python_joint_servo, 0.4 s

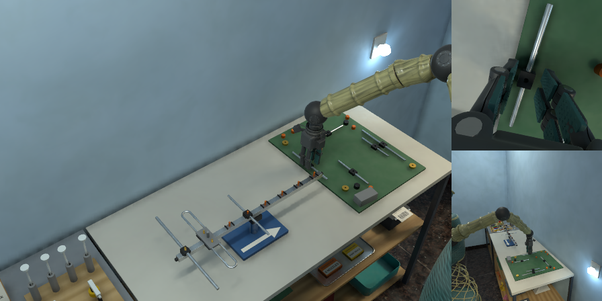R joints 124 33 22 90 -52 -50 36, 813 -363 840, 0 0 -100, -20 -98 0, 35. Torso joints 596. Base. Camera 51 966 2231, 50 -55 -67, -74 -67 0
arm.servo_j([2.171, 0.578, 0.388, 1.572, -0.908, -0.867, 0.631])
arm.gripper.move(0.035)
torso.move(0.596)
base.move(0.000, 0.000, 0.000)

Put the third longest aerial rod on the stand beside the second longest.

arm.servo_j([2.155, 0.585, 0.400, 1.570, -0.925, -0.866, 0.641])
torso.move(0.597)
